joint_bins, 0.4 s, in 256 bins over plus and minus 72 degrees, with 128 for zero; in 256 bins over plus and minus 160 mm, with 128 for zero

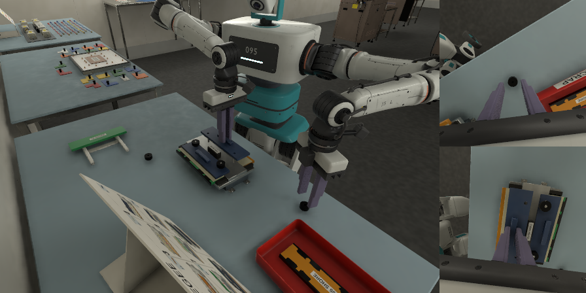R joints 117 -2 -107 89 -62 75 6, 381 75 945, 0 0 -100, 98 -22 0, 13. L joints 121 73 -122 110 98 -85 1, 406 378 901, 0 0 -100, 55 83 0, 40. Torso joints 314. Base. Camera 915 506 1404, -62 -52 -59, -65 76 0

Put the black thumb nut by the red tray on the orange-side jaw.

128 128 128 129 128 127 128 1 123 128 127 128 125 133 128 80 128 128 128 128
